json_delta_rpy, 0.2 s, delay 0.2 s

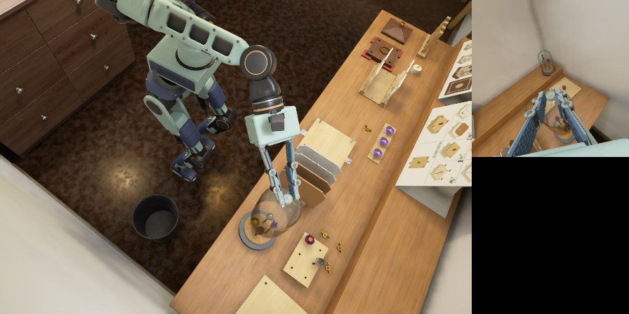R 527 -435 385, 62 -54 -57, -66 -75 0, 23. Base. Camera 464 -696 991, -11 42 -90, 88 46 11

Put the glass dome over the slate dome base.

{"arm": {"position": {"x": -0.8, "y": -0.3, "z": -27.8}, "grip": 0.09}}
